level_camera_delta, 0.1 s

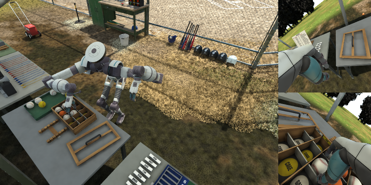R -712 1264 1133, 0 100 0, -28 0 -96, 50, tips 21 10 153, 21 106 155, 9 54 92. L -61 1015 1059, 1 100 0, 23 0 97, 15, tips 21 -40 154, 34 -75 155, 9 -75 155. Base. Camera 1355, -1 67 74, 100 1 0

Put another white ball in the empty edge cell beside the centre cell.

R499485501500500500501t500500500i500500500m500500500 L500500500500500500500
